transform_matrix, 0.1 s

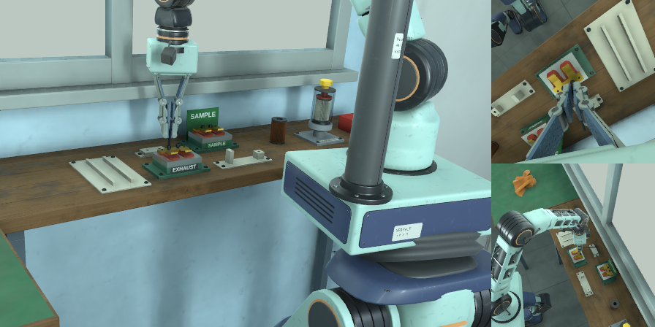R 426 266 88, 0 0 -100, 11 99 0, 4. Camera -705 610 454, 85 -40 -35, -39 -92 8
matrix: -0.994 0.108 -0.002 0.426 0.108 0.994 -0.001 0.266 0.002 -0.001 -1.000 0.088; gripper: 0.004

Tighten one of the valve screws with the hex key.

matrix: -0.812 0.584 -0.002 0.424 0.584 0.812 0.000 0.264 0.002 -0.001 -1.000 0.087; gripper: 0.000
